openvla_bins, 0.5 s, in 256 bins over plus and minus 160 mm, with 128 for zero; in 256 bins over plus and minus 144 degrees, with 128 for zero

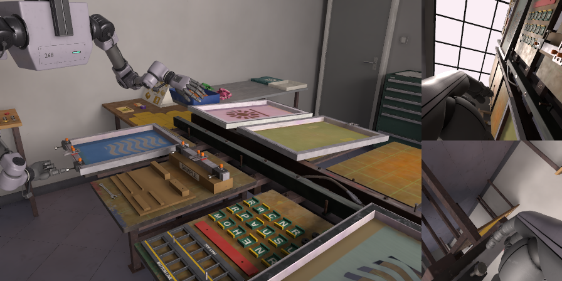R -658 130 1455, 85 -19 49, -49 5 87, 35, tips 15 12 124, 24 81 126, 5 43 74, -11 40 66, -27 37 59. L -80 -195 1557, 65 62 44, -52 -6 85, 96, tips 15 12 123, 26 -105 124, 5 -106 125, -16 -106 122, -40 -102 103. Base. Camera 668, 0 -93 -36

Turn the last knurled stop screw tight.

92 91 89 118 130 122 94 128 128 128 128 128 128 128 128 128 128 128 128 128 128 128 128 128 128 128 128 128 255 128 128 128 128 128 128 128 128 128 128 128 128 128 128 128 128 128 128
